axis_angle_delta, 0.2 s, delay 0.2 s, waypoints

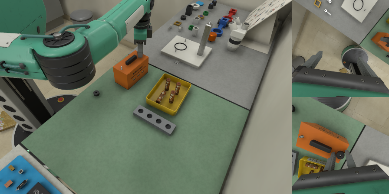R 552 125 107, -1 -1 -100, -19 98 0, 30. L 479 404 304, 0 0 -100, 0 -100 0, 110. Camera 686 -494 582, -10 62 -78, 98 19 3

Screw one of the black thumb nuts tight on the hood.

right position: -0.1 0.0 0.0; rotation: 0.01 0.00 1.00 42.1; gripper: 2.7
left position: 0.0 0.0 0.0; rotation: 0.89 -0.46 0.04 0.2
